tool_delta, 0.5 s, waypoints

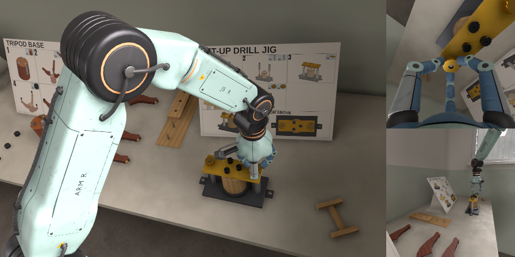R 35 773 505, 1 100 0, 16 0 99, 27, tips 0 -21 147, 20 10 146, -18 10 146. Base. Camera 904, -13 75 65, 99 17 0

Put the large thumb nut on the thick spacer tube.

R500503500500501626485t501512495i485495493m512495495 B500500500
